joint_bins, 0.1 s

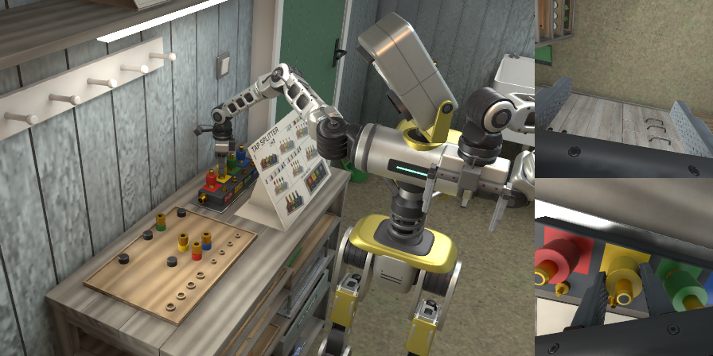R joints 70 134 -132 66 136 -50 150, -155 -678 903, 0 0 -100, -88 -48 0, 35. L joints 152 27 -121 89 -38 97 -131, 381 135 1311, 0 0 -100, 0 100 0, 110. Torso joints 478. Base. Camera 1292 155 1857, -78 -35 -51, -44 90 6

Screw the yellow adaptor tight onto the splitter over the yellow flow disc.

128 128 129 128 127 127 125 116 128 128 128 128 128 128 128 255 128 128 128 128
